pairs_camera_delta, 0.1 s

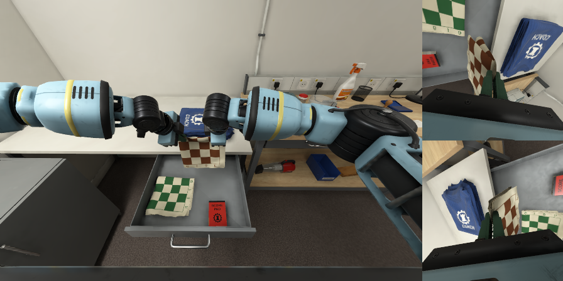R 29 -9 557, 6 31 95, 1 95 -31, 4. L -113 -10 563, 29 30 91, 1 -95 31, 5. Base. Head 0 42. Camera 1415, 0 -74 -67

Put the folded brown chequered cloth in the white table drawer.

R: position x=+16 y=-3 z=+21 rotation rx=-0.4 ry=+0.0 rz=+0.0 grip=-1 | L: position x=+15 y=-3 z=+21 rotation rx=-0.4 ry=+0.0 rz=+0.0 grip=-1 | base forward=+0 left=+0 turn_left=+0.0 | head pan=-0.1 tilt=+0.0
